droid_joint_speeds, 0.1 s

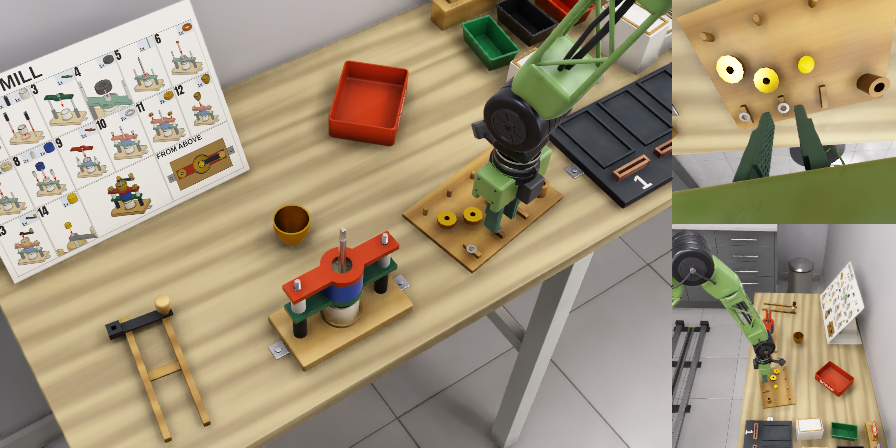R joints 11 44 116 0 20 7, 762 -133 35, 0 0 -100, -30 -95 0, 27. Torso joints 664. Base. Camera 576 704 1099, 30 -53 -79, -87 -50 1

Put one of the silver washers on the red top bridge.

[0.00, 0.09, 0.00, 0.00, -0.09, 0.00, 0.74, -0.002, 0.000, 0.000, 0.00]
